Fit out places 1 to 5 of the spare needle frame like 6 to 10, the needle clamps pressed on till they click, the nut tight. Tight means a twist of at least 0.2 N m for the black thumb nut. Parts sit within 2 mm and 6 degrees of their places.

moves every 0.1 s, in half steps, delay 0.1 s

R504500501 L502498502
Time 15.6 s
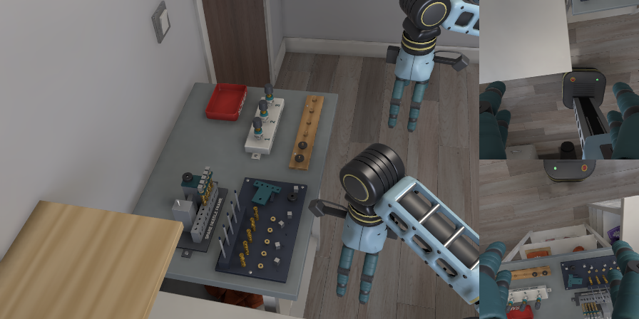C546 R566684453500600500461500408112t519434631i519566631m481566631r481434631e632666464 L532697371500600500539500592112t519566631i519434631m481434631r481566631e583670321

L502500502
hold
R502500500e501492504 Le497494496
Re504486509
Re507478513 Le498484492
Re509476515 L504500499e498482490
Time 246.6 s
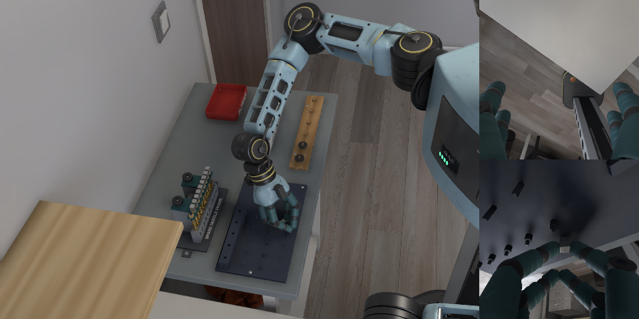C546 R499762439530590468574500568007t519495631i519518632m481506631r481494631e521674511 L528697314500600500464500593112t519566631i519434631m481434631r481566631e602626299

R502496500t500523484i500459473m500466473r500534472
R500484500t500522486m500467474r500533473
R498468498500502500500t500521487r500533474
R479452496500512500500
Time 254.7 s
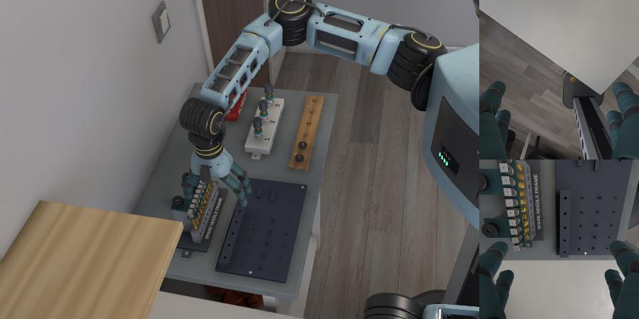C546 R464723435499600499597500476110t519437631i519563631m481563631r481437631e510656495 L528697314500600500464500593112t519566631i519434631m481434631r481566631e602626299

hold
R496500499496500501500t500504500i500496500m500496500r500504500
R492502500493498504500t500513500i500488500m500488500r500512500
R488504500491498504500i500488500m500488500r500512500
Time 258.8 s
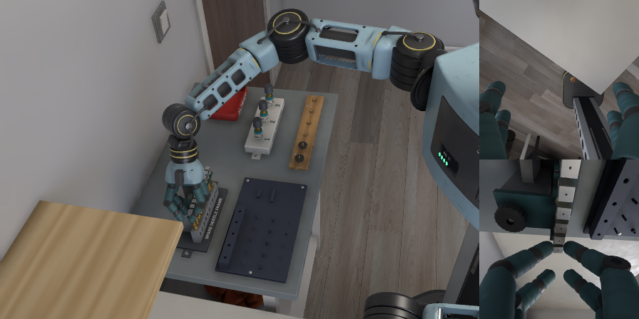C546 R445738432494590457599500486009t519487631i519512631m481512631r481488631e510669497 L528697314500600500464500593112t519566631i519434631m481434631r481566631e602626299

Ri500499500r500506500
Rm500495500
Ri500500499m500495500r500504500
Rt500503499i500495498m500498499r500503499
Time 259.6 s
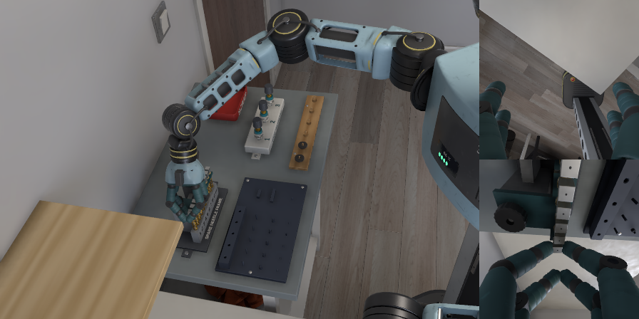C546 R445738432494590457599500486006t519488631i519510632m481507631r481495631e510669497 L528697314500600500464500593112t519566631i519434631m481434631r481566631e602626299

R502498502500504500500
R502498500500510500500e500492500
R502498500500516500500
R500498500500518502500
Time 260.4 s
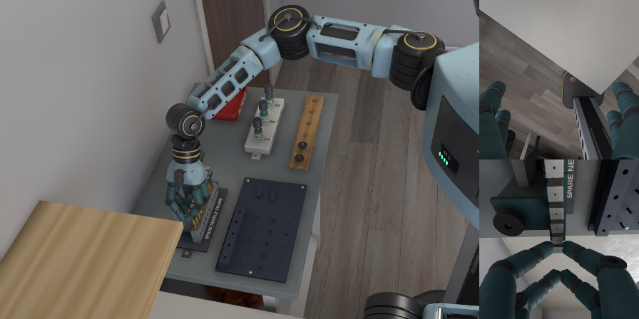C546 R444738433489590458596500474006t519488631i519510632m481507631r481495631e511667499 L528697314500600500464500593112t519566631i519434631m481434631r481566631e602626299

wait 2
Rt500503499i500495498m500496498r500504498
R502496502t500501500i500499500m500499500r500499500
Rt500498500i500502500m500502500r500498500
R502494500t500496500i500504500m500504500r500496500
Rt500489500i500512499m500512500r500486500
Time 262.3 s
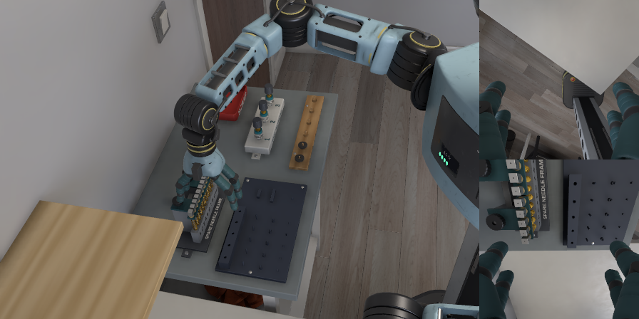C546 R460724434497599490597500475110t519437631i519563631m481563631r481437631e511658497 L528697314500600500464500593112t519566631i519434631m481434631r481566631e602626299

R517494503
hold
hold
hold
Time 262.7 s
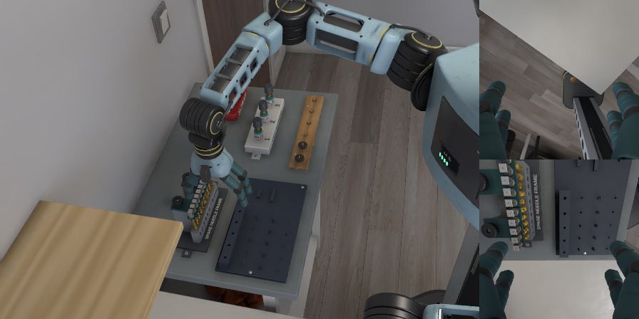C546 R464723435500600500597500476110t519437631i519563631m481563631r481437631e510655495 L528697314500600500464500593112t519566631i519434631m481434631r481566631e602626299

hold
hold
hold
hold
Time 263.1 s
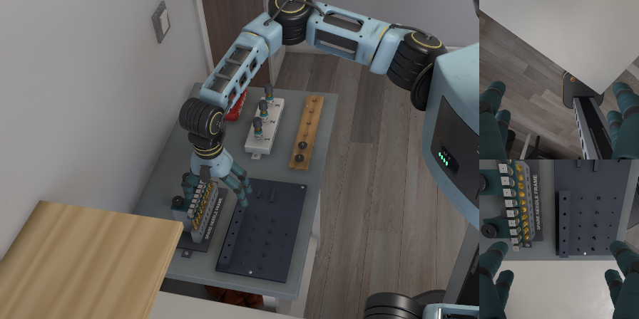C546 R464723435500600500597500476110t519437631i519563631m481563631r481437631e510655495 L528697314500600500464500593112t519566631i519434631m481434631r481566631e602626299

hold
hold
hold
hold
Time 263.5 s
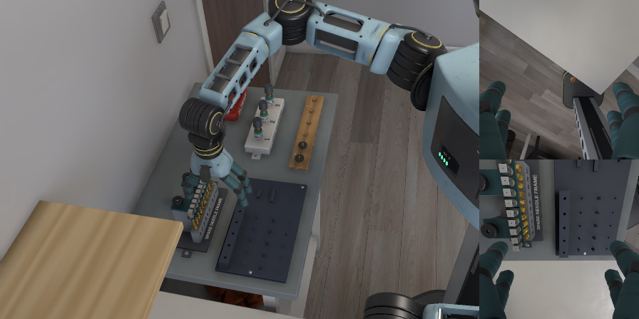C546 R464723435500600500597500476110t519437631i519563631m481563631r481437631e510655495 L528697314500600500464500593112t519566631i519434631m481434631r481566631e602626299

done
